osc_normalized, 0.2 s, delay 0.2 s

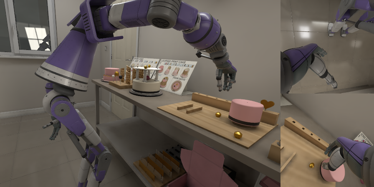R 500 -542 954, -1 -12 -99, 100 -9 0, 30, tips 15 24 124, 24 69 125, 6 69 125, -10 40 66. L -192 225 534, -69 -60 -40, -40 -14 90, 96, tips 15 12 123, 21 -106 124, 4 -106 125, -13 -107 122. Base. Camera -232 -890 1079, 56 79 -24, 82 -57 6

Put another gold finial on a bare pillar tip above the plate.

[0.002, -0.001, -0.192, 0.000, 0.000, 0.000, 0.37, 0.000, 0.000, 0.000, 0.000, 0.000, 0.000, 0.000, 0.000, 0.000, 0.000, 0.000, 0.000, 0.000, 0.000, 0.000, 0.000, 0.000, 0.000, -1.00, 0.000, 0.000, 0.000, 0.000, 0.000, 0.000, 0.000, 0.000, 0.000, 0.000, 0.000, 0.000, 0.000, 0.000, 0.000]
